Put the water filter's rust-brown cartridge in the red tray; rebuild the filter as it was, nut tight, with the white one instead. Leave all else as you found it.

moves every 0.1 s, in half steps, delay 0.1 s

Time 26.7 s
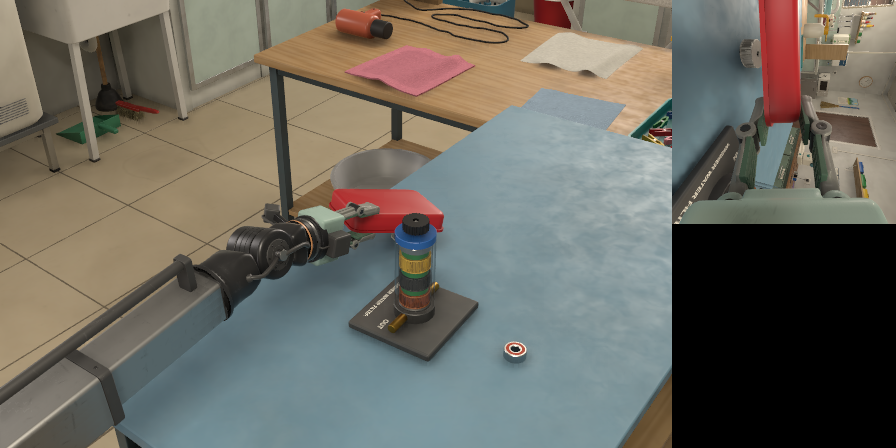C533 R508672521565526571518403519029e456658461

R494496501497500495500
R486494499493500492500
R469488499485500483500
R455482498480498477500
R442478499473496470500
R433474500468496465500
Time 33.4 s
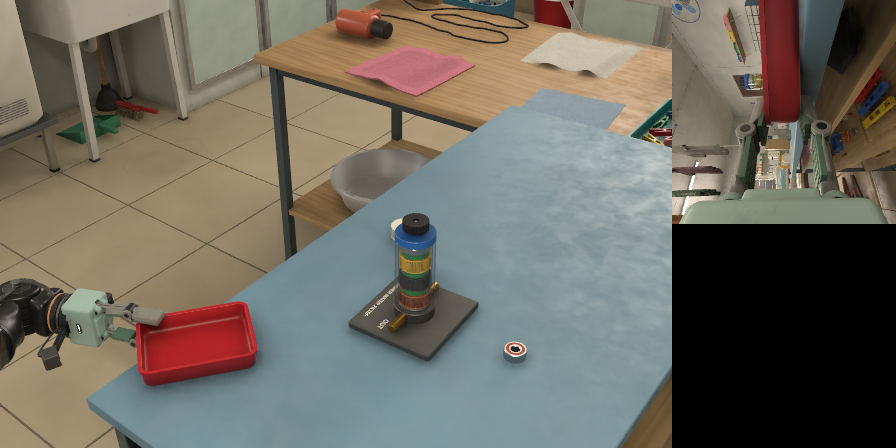C533 R428693487596500473500600500029e370690477

hold
hold
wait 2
R494500501
R481500504
R460500512
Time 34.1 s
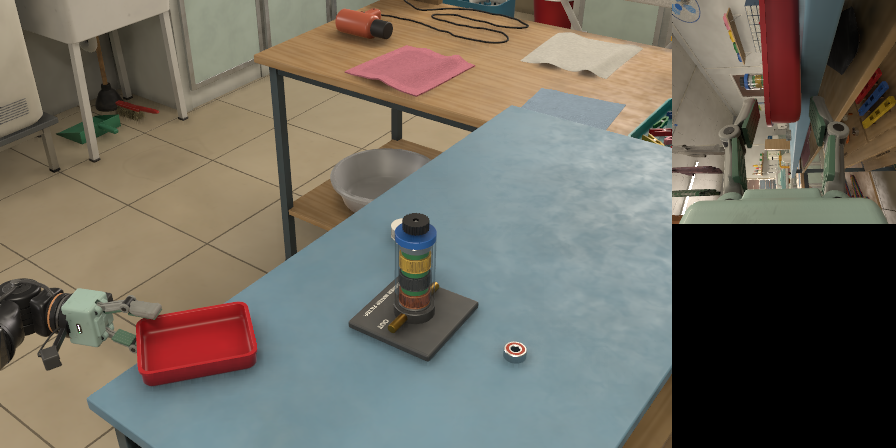C533 R428693487596500473500600500052e370690477

R436498517
R432494519500498504490
R443488517503494512500
R464482510505490525500
R478476506509486534500
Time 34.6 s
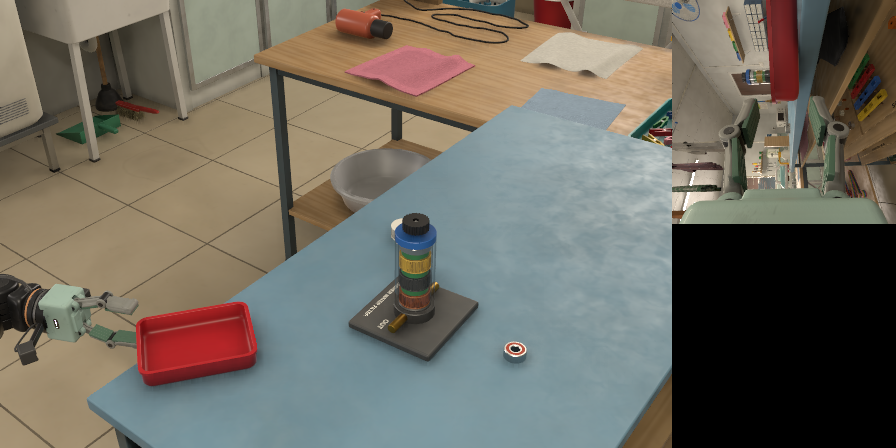C533 R418693489597502474498600501052e361688479

R484470505508484542500
R489466504508482546500
R490464503507480547500
R494466501508480549500
R497468499505480548500
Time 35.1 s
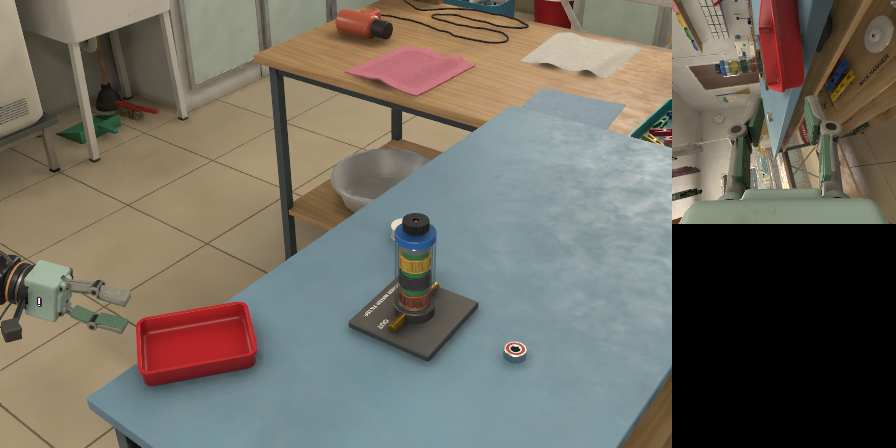C533 R414687490595528485472596504042e359671474

R500472496505480548500
R504476491503482549500
R506478487503482549500
R510482485501484550500
R513486483500486551500
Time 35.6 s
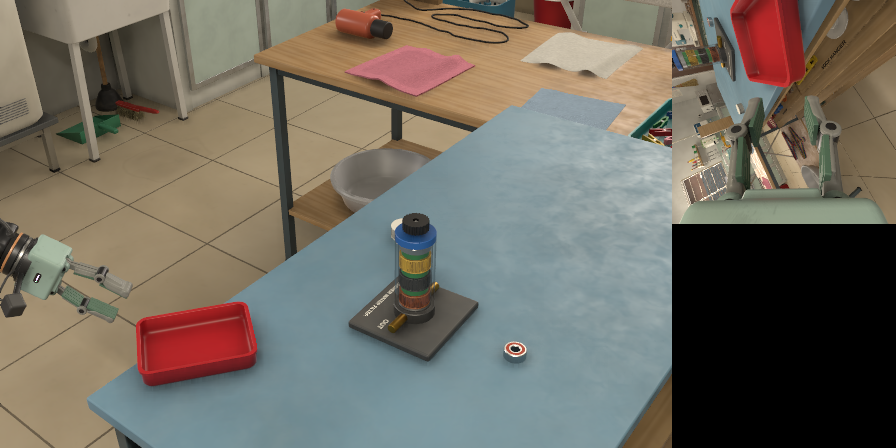C533 R414682489582558497442582502042e365652466

R516490479500486551500
R518492476498488552500
R522494473497486550500
R525494471497488550500
R525496471495486551500
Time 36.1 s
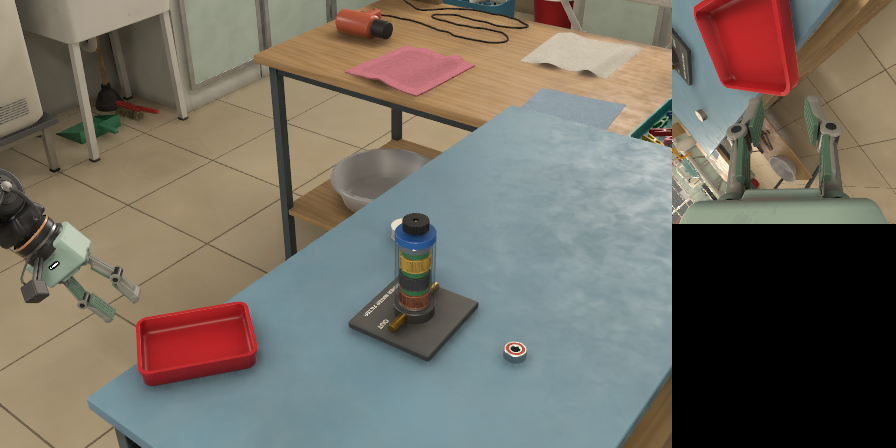C533 R417680485558582503418558495042e379638459

R524496470495488551500
R524496470493486551500
R523496468493488551500
R524496470492488549500
R522496471492488546500
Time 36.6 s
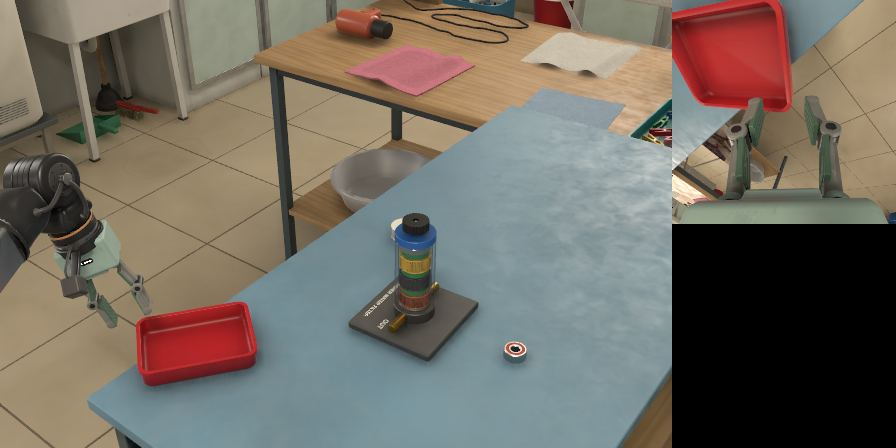C533 R422679479527596504405527485042e398631455

R520496474493490539500
R514496480494492529500
R509498488495496519500
hold
hold
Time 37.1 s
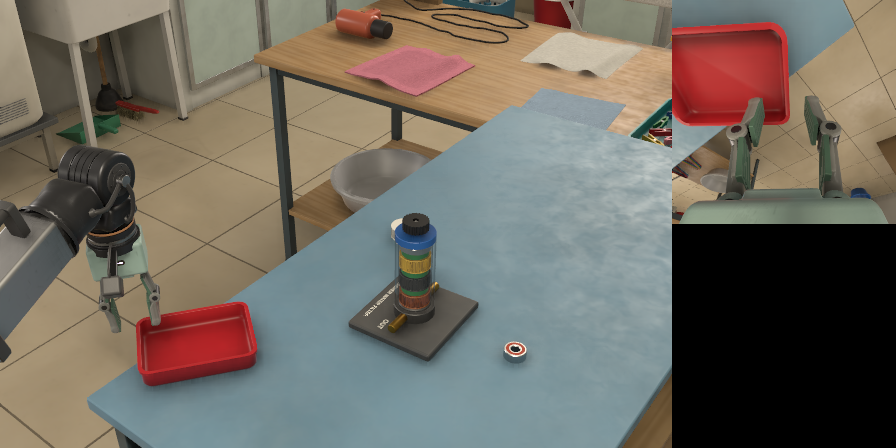C533 R425678475502600501402502479042e414628453

R502500499
hold
hold
R500514500
R500530500
R500552500
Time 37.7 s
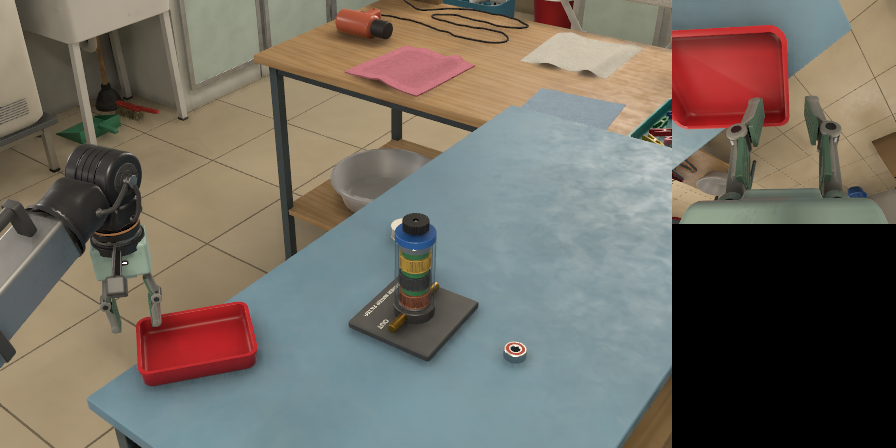C533 R426679475500600500402500479042e415628453

R500564500500498500500
R500562500
R500550500
R500532500
hold
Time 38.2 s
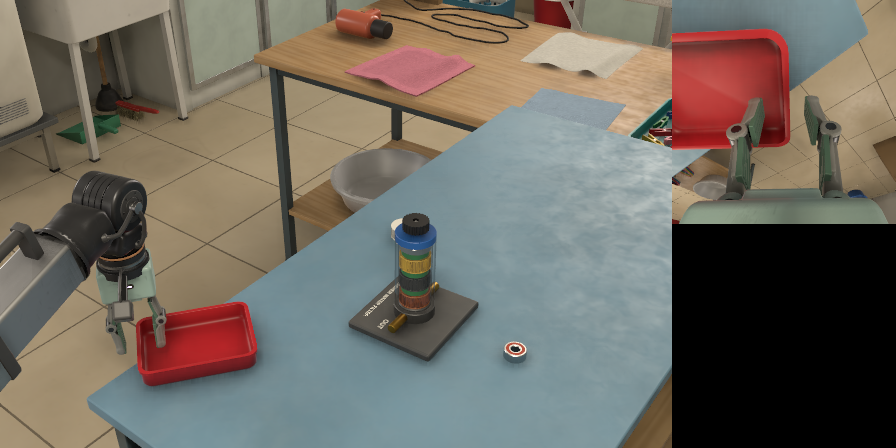C533 R426689475500600500402500478042e415637453

hold
R500502500500500500460
R500500500500500500460
R500500500500500500460
hold
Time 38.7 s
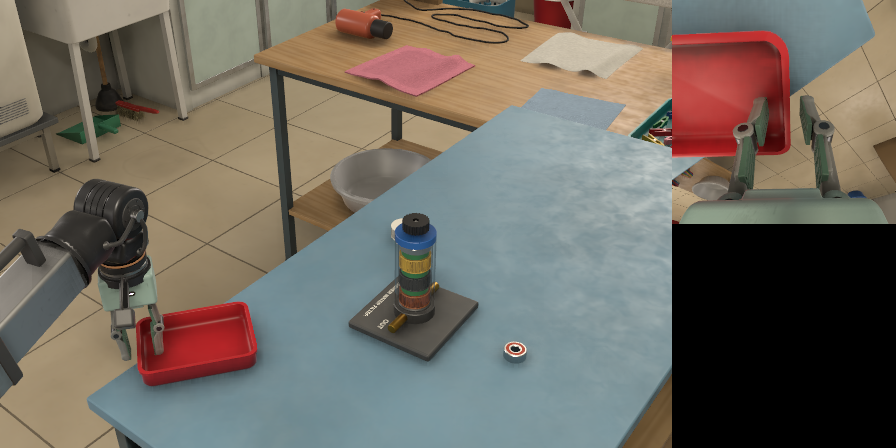C533 R426691475500600500402500478022e415639453

hold
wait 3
R509500492
R520500483
R536500470
R547500461
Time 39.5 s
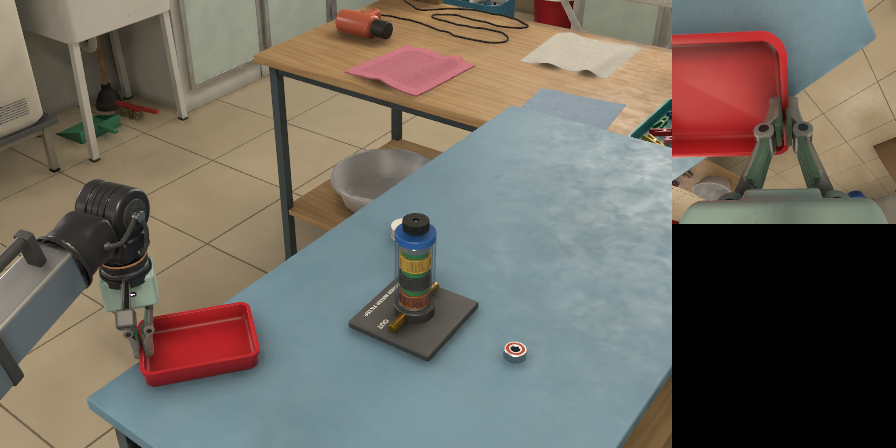C533 R427691474500600500403500478002e416639452

R554500454
R560500451
R554500457
R543500466
R526500478
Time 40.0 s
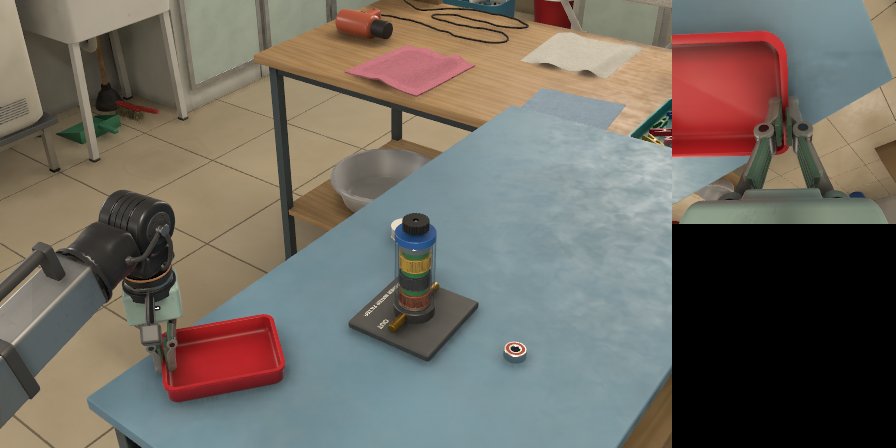C533 R437691466500600500403500478002e424639445

hold
hold
R502500499
hold
hold
R500500500500500500528
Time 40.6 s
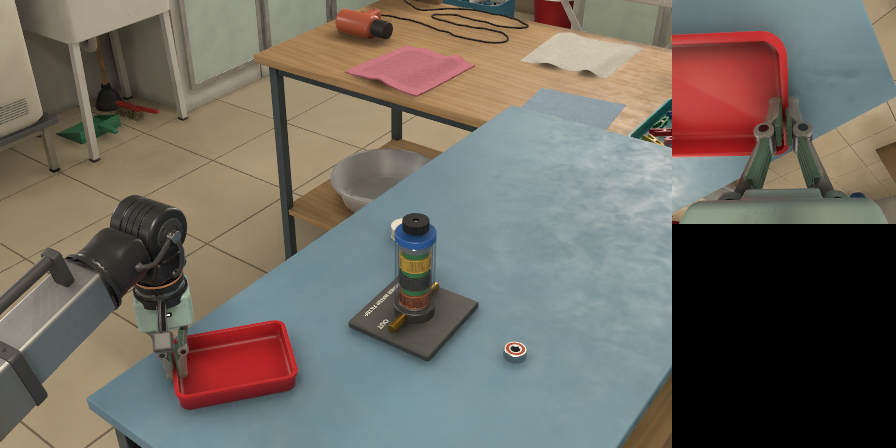C533 R440691463500600500403500478002e427639442

hold
hold
hold
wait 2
R500492500
R500482500
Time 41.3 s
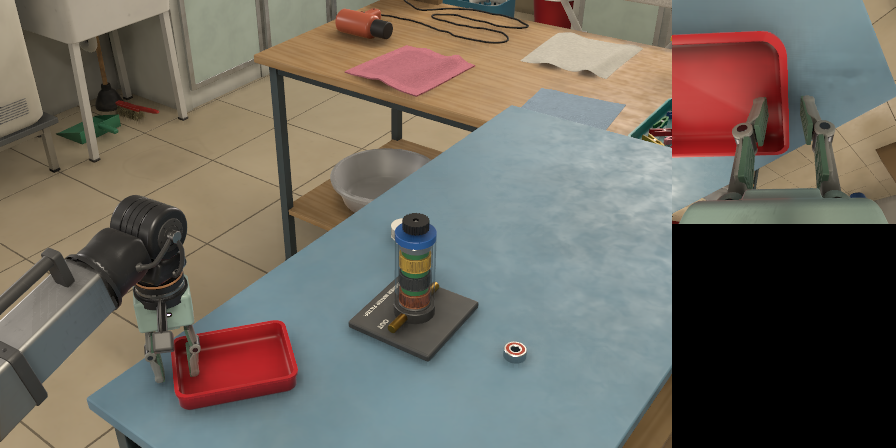C533 R440691463500600500403500478034e427639442

R501458502
R504434502
R515420505500504500526
R528422509500512500500
R551432516500524500500
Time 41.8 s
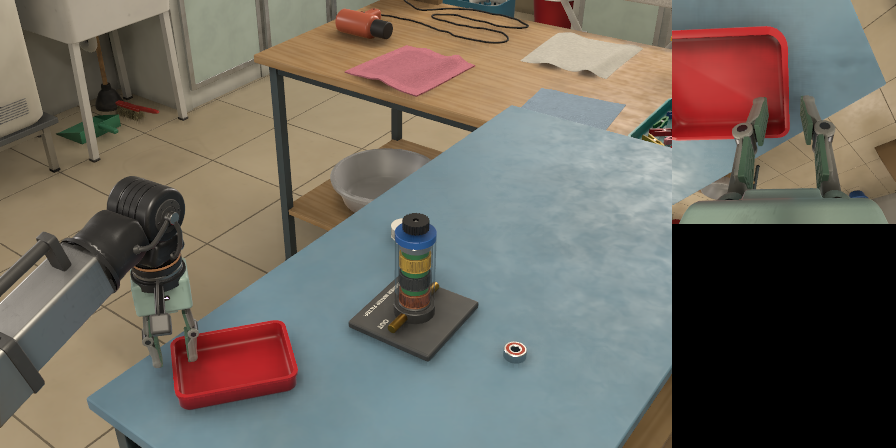C533 R441683463500600500402500478034e427632443

R575440526500536500500
R595444532500544500500
R607446537500550500500
R613446538500550500500
R615446539500552500500
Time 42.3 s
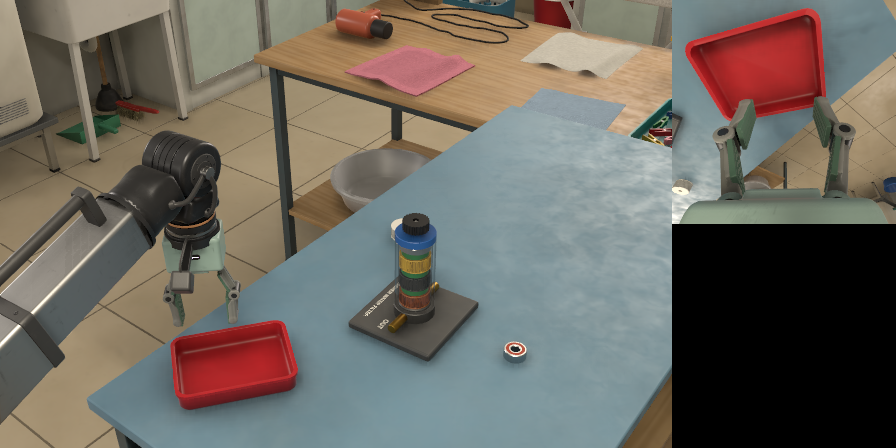C533 R454671468500600500400500500060e440621448

R615446539500552500500
R615446539500552500500
R614446537500552500500
R614448537500552500500
R614448537500552500500
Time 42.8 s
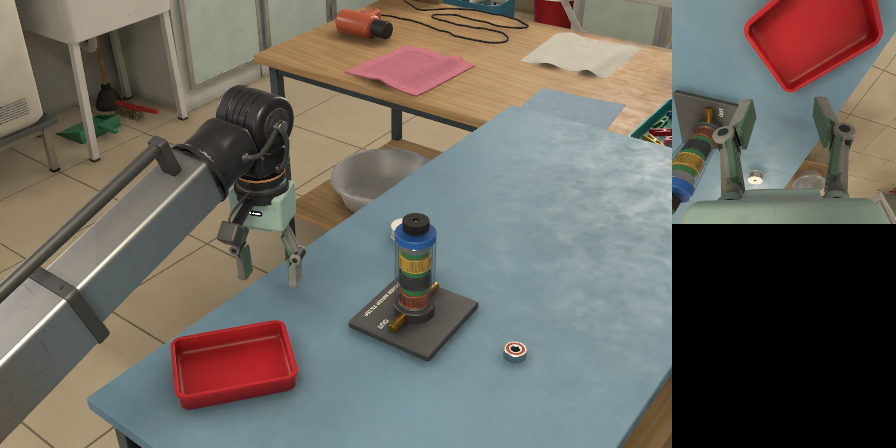C533 R477660475500600500406500534060e462611457

R614448540502552499500
R615446539501552497500
R614446540499552498500
R615446539499552498500
R614446537500552500500
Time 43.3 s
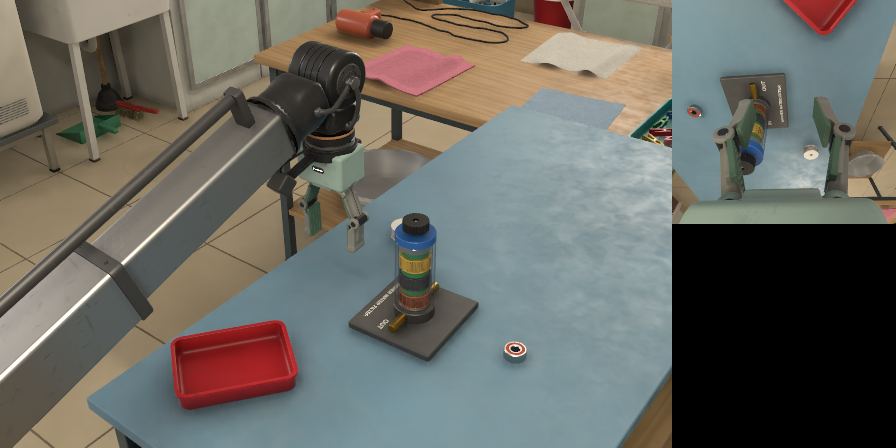C533 R499650482500600500424500565060e483601465

R610448538500550500500
R604450534500548500500
R589458529500540500500
R569468522502530499500
R543480514502520499500
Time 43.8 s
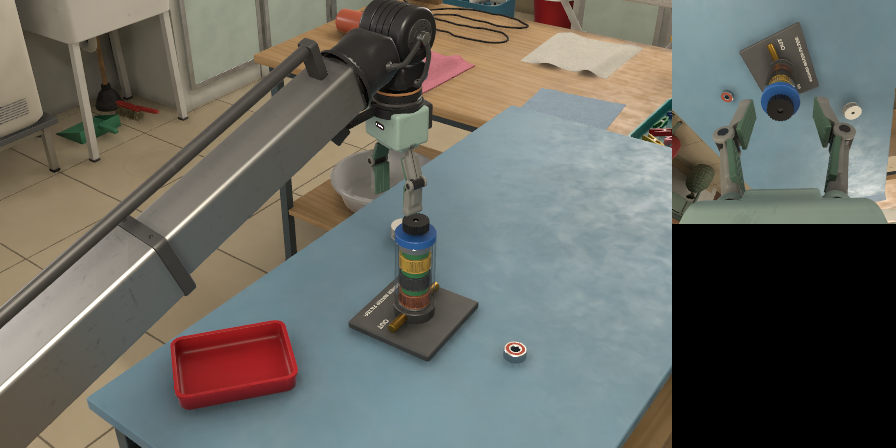C533 R520640489499600500449500586060e503591473

R523490507
hold
hold
hold
R501510502
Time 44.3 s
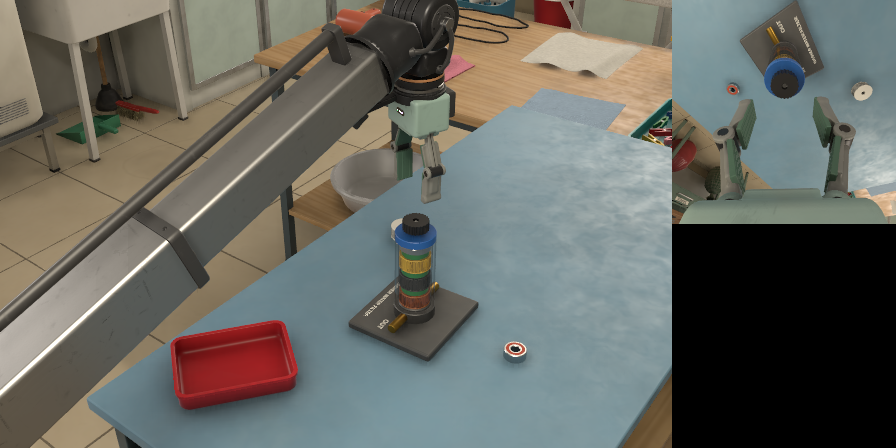C533 R525637491500600500457500590060e508589475

R501522502
R501544502
R500560500
R500568500
R500566500
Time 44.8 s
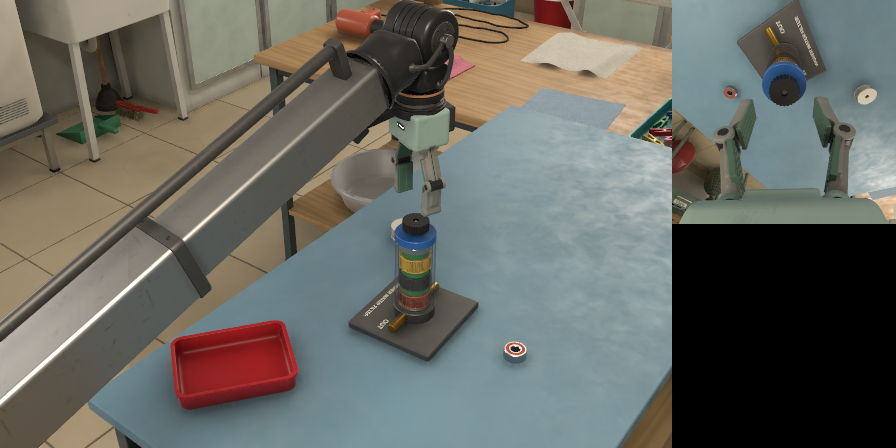C533 R525644491500600500457500590060e508594475

R501556502
R500542500
R500524500
hold
hold
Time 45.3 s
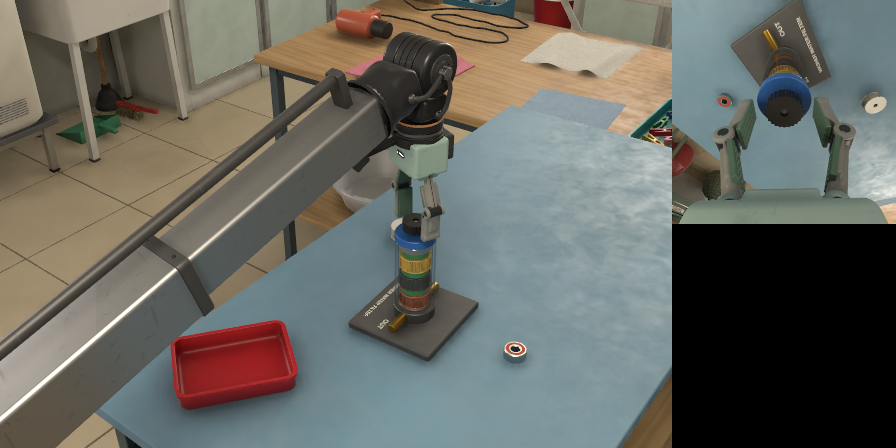C533 R525653491500600500456500590060e508603474

R500502500500500500468
hold
hold
hold
hold
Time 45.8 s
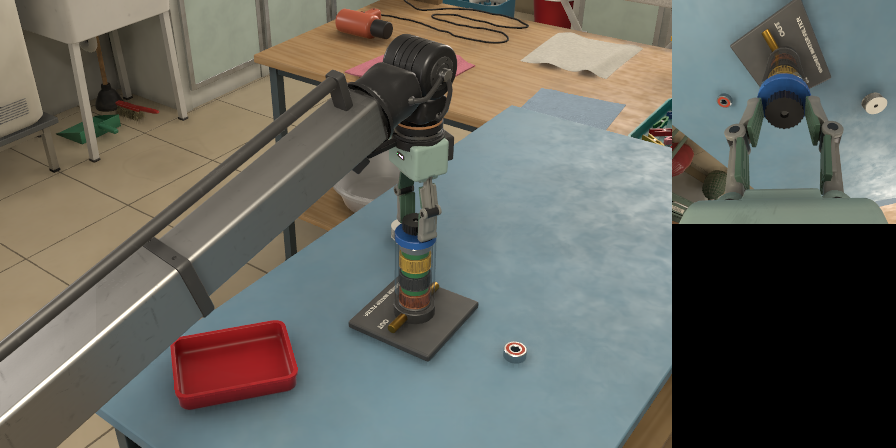C533 R525653491500600500456500590037e508603474

hold
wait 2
R500500500500486500500
R500500500500468500500
R500500500500432500500
R500500500500398500500
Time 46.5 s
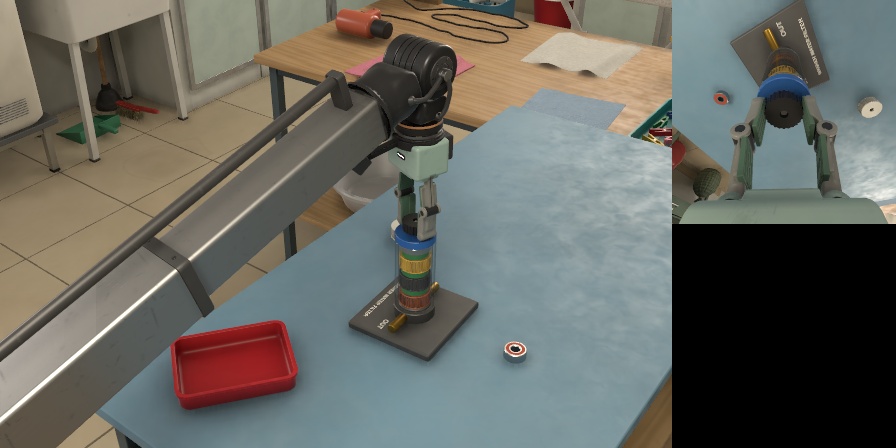C533 R525653491500600500449500586037e508603474

R500500500500372500500
R500500500500360500500
R502500499500354500500
R502500499500354500500
R502500499500354500500
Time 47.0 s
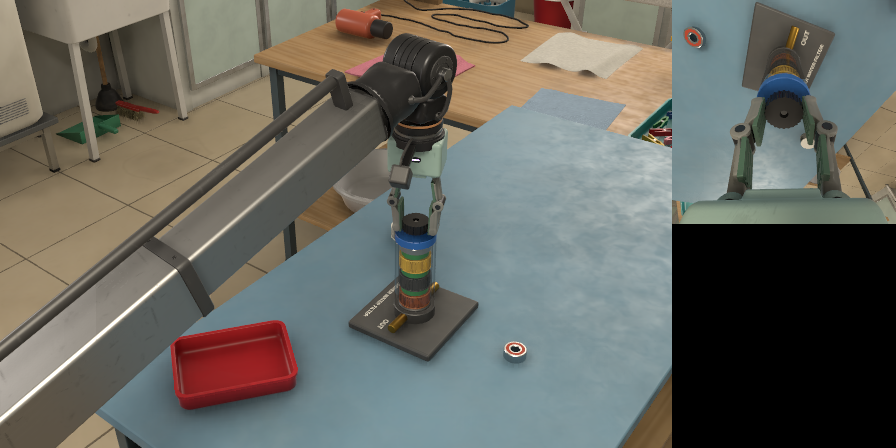C533 R525653492500600500402500518037e508603475

R502500499500354500500
R502500499500352500500
R502500499500352500500
R502500499500352500500
R502500499500354500500
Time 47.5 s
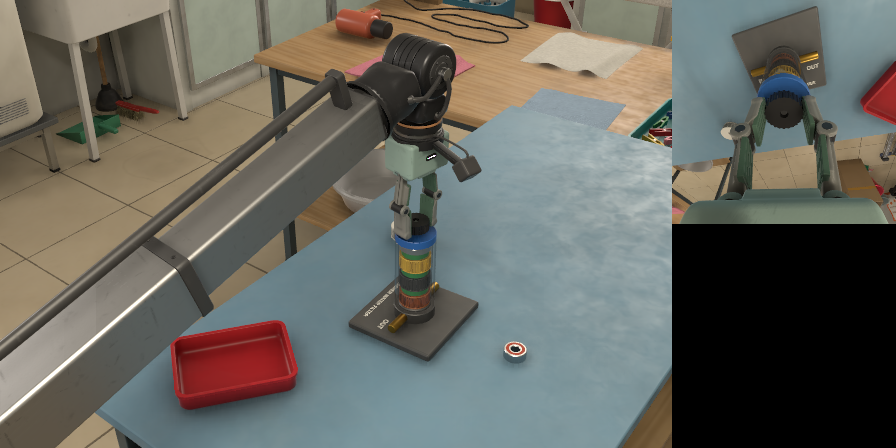C533 R525653491500600500430500429037e508603475

R502500499500354500500
R504500500502354499500
R504500500502352499500
R504500500500360500500
R503500501500396500500
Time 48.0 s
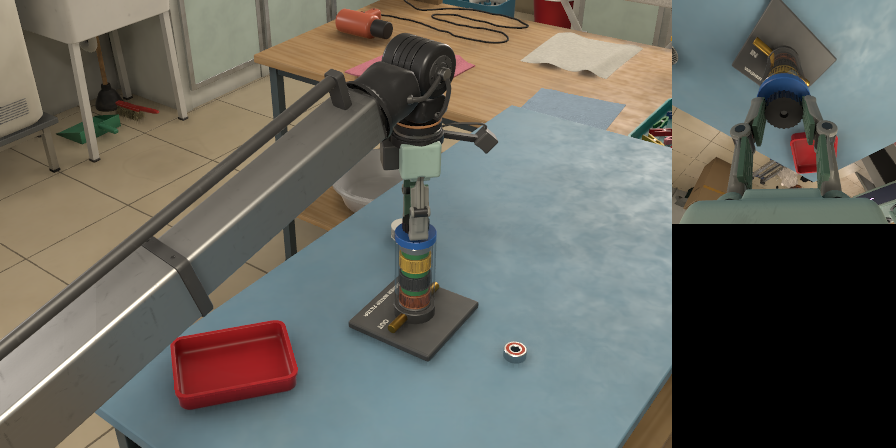C533 R525653491500600500519500402037e508603475

hold
R503500501502474499500
hold
hold
hold
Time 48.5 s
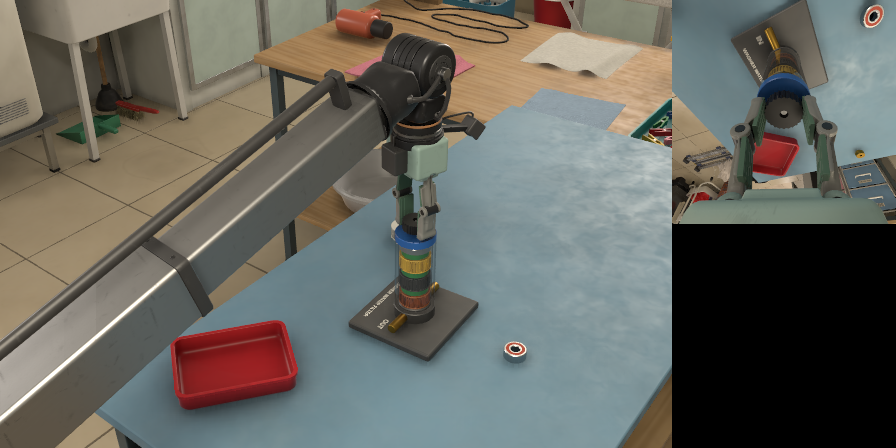C533 R525653491500600500553500415037e508603475

R503500501500506500512
R503500501500518500500
R503500501500556500500
R503500501502598499500
R500500500502630499500
R500500500500646500500
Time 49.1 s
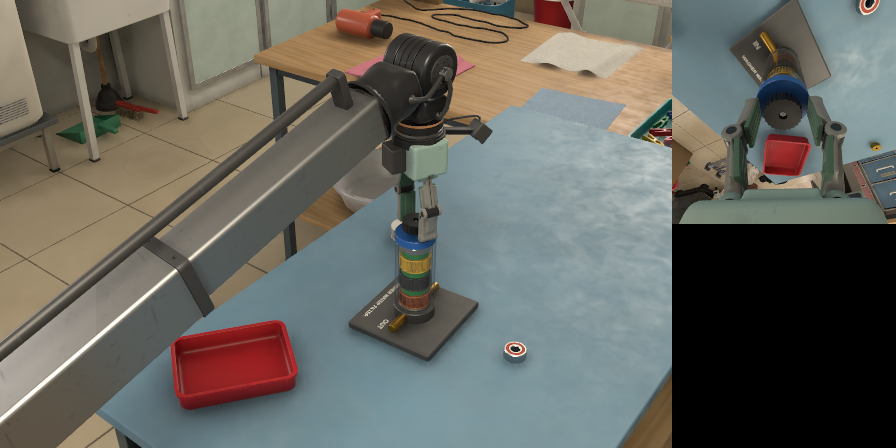C533 R525653491500600500533500406049e508603475

R500500500500652500500
R500500500500654500500
R500502500500654500500
R500500500500654500500
R500500500500656500500
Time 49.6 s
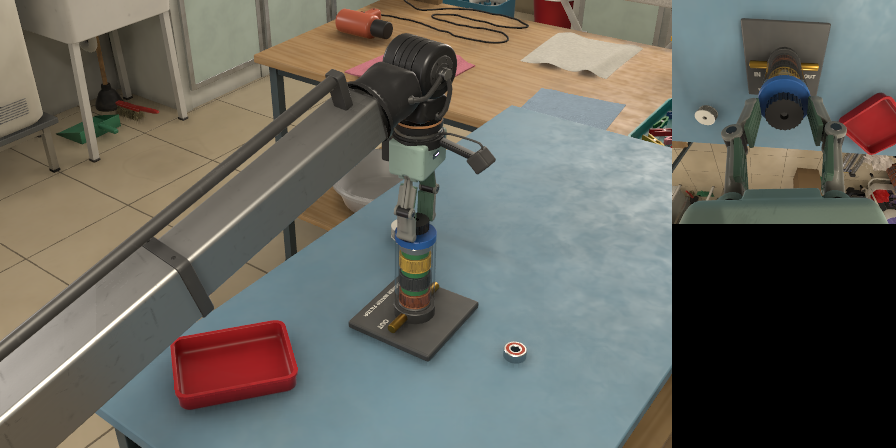C533 R525653491500600500439500421049e508603474

R500500500500656500500
R500500500500656500500
R500500500500654500500
R500500500500654500500
R500500500500654500500
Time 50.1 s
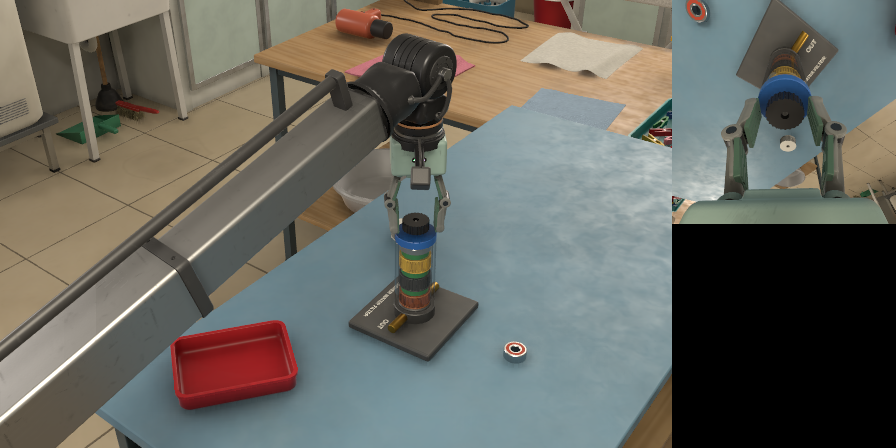C533 R525653491500600500401500512049e508603475

R500500500500654500500
R500500500500654500500
R500500500500654500500
R500500500500656500500
R500500500500656500500
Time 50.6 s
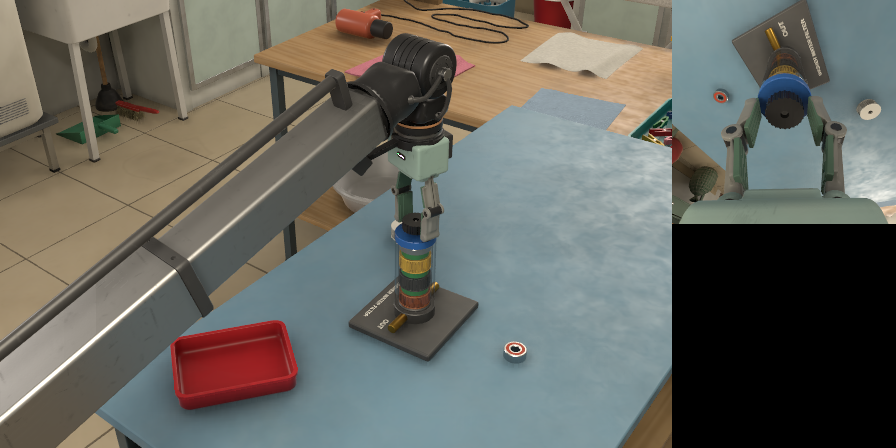C533 R525653491500600500458500591049e508603475

R500500500500656500500
R500500500500654500500
R500500500500654500500
R500500500500654500500
R500500500500654500500
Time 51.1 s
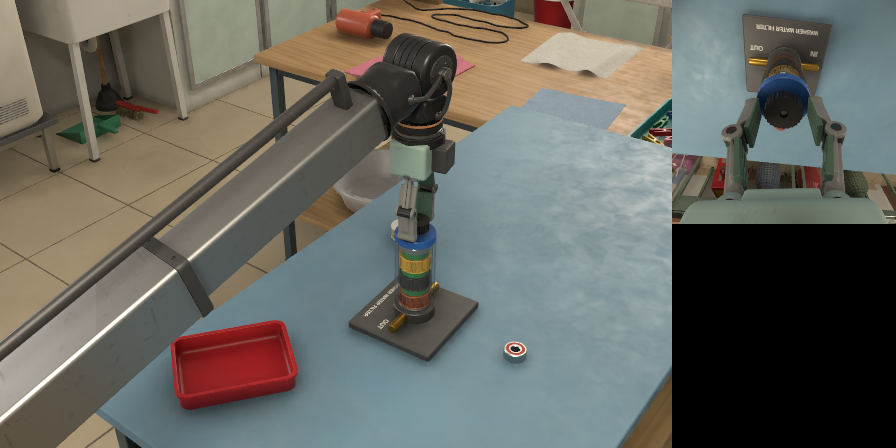C533 R525653491500600500557500582049e508603475

R500500500500654500500
R500500500500656500500
R500500500500656500500
R500500500500648500479
R500500500500614500500
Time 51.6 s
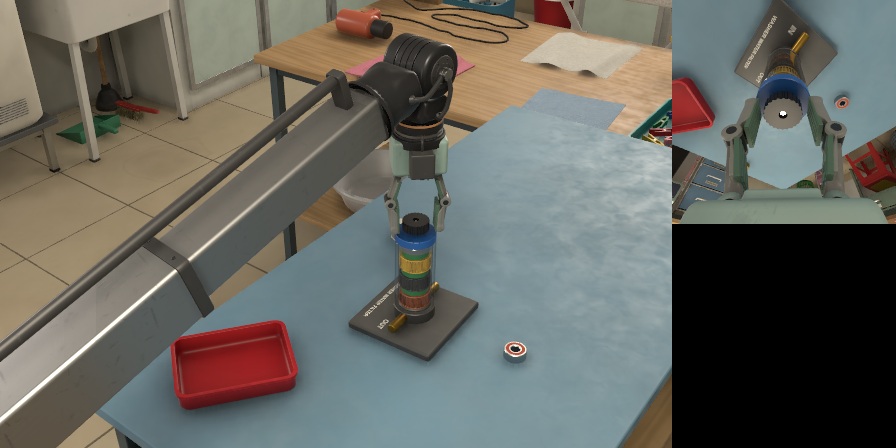C533 R525653491500600500600500494049e508603475

R500500500499572498500
R500500500499526498500
R502500499499486498500
R502500499499436498500
R502500499499396498500
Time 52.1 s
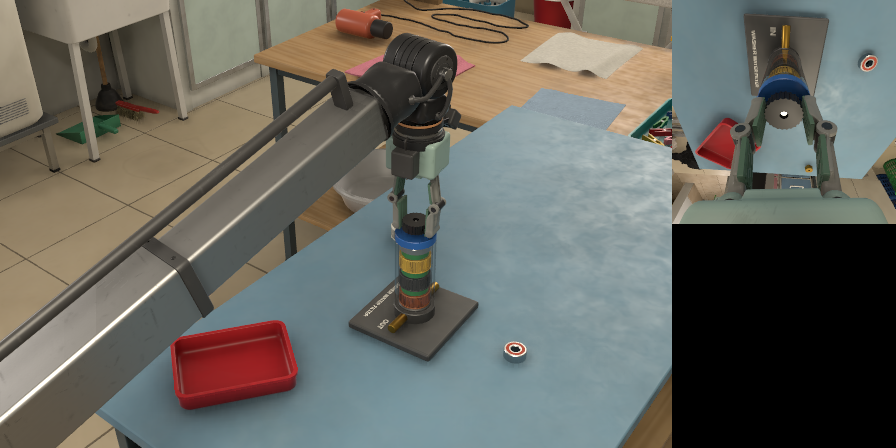C533 R525653491499600500586501449037e508603475

R502500499500366500500
R500500500502354499500
R502500499502348499500
R502500499502346499500
R502500499500346500500
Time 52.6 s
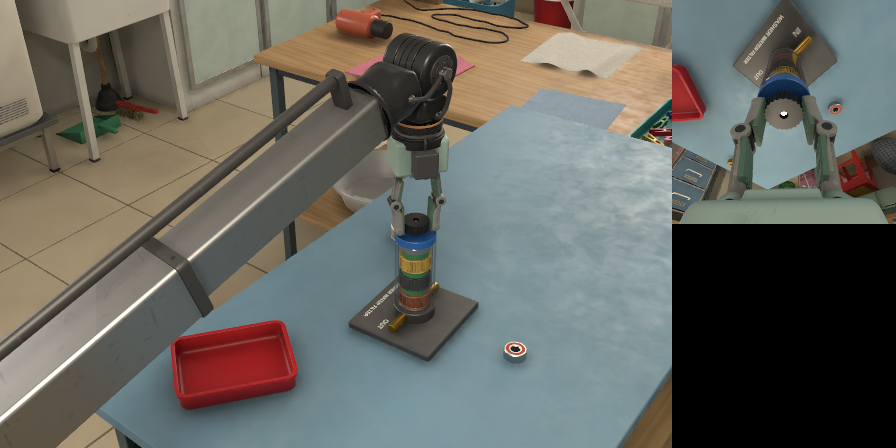C533 R525653491499600500596500527037e508603475

R503500501499346498500
R503500501499346498500
R503500501502346499500
R503500501502346499500
R503500501502346499500
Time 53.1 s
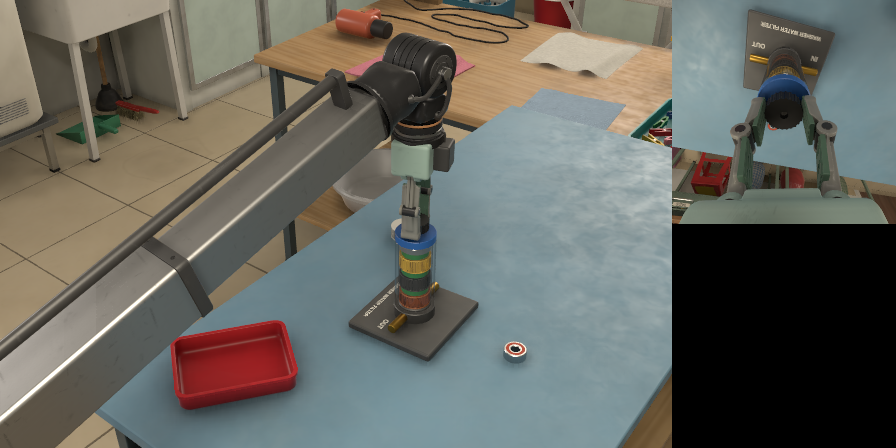C533 R525653491500600500527500596037e508603475

R503500501502346499500
R503500501502344499500
R503500501502344499500
R503500501502344499500
R503500501500346500500
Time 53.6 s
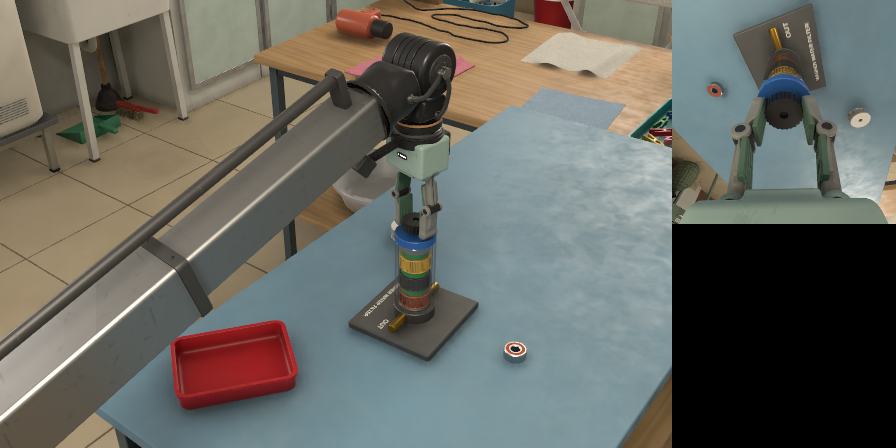C533 R525653491500600500431500573037e508603475

R503500501500346500500
R503500501500346500500
R503500501501346502500
R503500501501346502500
R503500501500346500500
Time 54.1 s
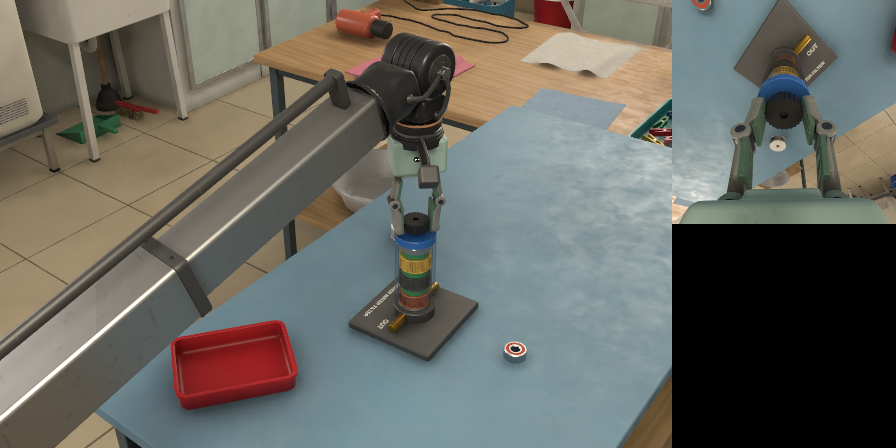C533 R525653491500600500402500479037e508603475

R503500501500346500500
R503500501500346500500
R503500501500346500500
R503500501500344500500
R503500501500344500500
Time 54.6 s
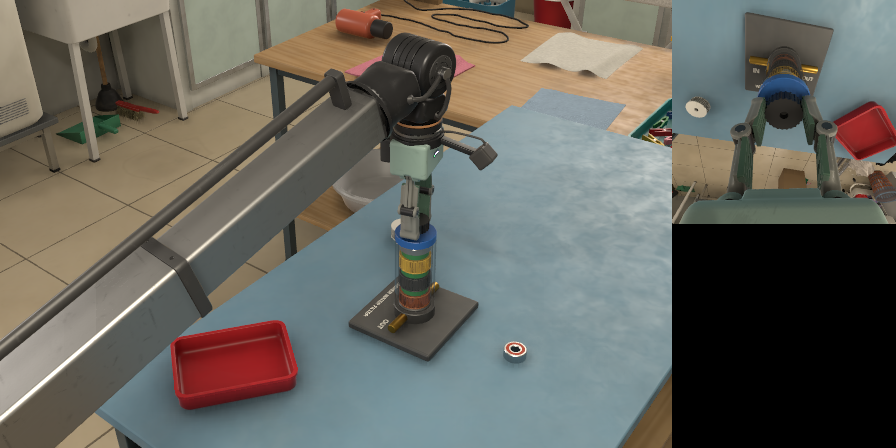C533 R525653491500600500467500406037e508603474

R503500501500352500500
R503500501500392500500
R503500501500436500500
hold
hold
